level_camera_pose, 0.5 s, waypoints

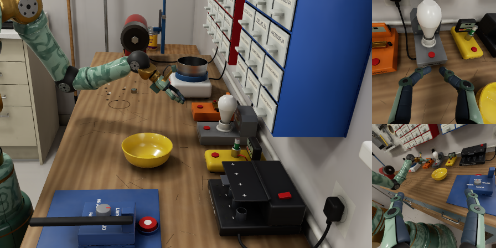R -385 316 644, 72 28 63, 55 32 -77, 83, tips 0 -50 96, 0 49 97. L 14 461 1067, 78 60 -15, -15 -5 -99, 10, tips 0 12 97, 0 -9 97. Camera 585, 3 45 89, 100 -6 0
R404579411572528563555532423083t500500500i500500500 L504615517578560485485495401010t500500500i500500500

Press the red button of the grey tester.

L516626514573568500499500400000t500496500i500501500
